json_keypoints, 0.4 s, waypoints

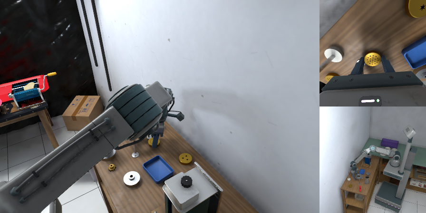R 534 410 21, -17 5 -98, -33 -94 0, 50. Camera 335 -227 676, 28 76 -58, 93 -36 -4
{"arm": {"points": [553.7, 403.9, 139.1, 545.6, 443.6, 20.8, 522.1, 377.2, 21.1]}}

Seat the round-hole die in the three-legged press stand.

{"arm": {"points": [552.7, 404.1, 174.8, 543.0, 439.1, 56.5, 522.8, 382.1, 56.8]}}
